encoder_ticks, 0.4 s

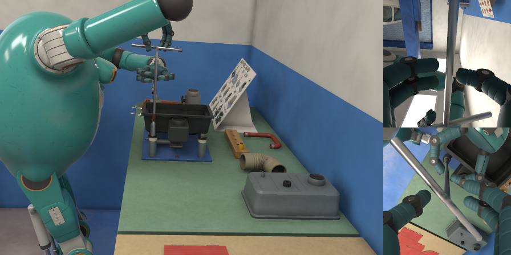R joints 114 57 -59 114 -57 103 -116, 312 -93 393, 0 1 -100, 91 42 0, 40, tips 0 -29 145, 12 28 147, -12 28 147. L joints 60 45 -58 114 -30 32 10, 311 -102 289, -28 -96 1, 96 -28 0, 18, tips 0 18 129, 12 -17 130, -12 -17 131. Torso joints 486. Base. Camera -34 -1387 572, 34 89 -32, 94 -33 7
3340,2702,1371,3343,1396,3218,725,40,0,-29,145,12,28,147,-12,28,147,2735,2561,1383,3343,1710,2412,2162,18,0,18,129,12,-17,130,-12,-17,131,486,0,0,2048

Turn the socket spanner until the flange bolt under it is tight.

3397,2722,1294,3337,1414,3175,1122,39,0,-29,145,12,28,147,-12,28,147,2737,2562,1383,3345,1709,2411,2162,17,0,17,129,12,-17,130,-12,-17,131,485,0,0,2048
